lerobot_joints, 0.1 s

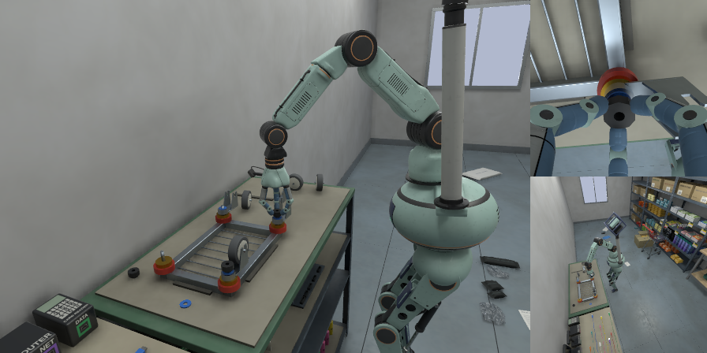R joints -34 35 98 -5 42 166, 422 296 106, -1 0 -100, -62 -79 0, 25, tips 0 -20 146, 18 11 146, -19 10 146. Torso joints 301. Base. Camera 18 1272 607, 39 -86 -34, -92 -40 -4
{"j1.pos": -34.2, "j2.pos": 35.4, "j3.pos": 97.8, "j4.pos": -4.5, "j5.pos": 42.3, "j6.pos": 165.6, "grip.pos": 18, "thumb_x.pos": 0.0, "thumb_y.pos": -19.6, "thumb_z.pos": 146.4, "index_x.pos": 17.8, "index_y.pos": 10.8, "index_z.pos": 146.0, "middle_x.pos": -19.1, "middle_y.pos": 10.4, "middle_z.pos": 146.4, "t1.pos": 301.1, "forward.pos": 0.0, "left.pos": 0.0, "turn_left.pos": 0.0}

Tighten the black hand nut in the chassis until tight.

{"j1.pos": -34.3, "j2.pos": 35.0, "j3.pos": 98.2, "j4.pos": -5.2, "j5.pos": 42.0, "j6.pos": 168.5, "grip.pos": 7, "thumb_x.pos": 0.0, "thumb_y.pos": -7.1, "thumb_z.pos": 140.8, "index_x.pos": 3.8, "index_y.pos": 3.4, "index_z.pos": 138.9, "middle_x.pos": -5.2, "middle_y.pos": 0.7, "middle_z.pos": 139.1, "t1.pos": 301.1, "forward.pos": 0.0, "left.pos": -0.1, "turn_left.pos": 0.0}
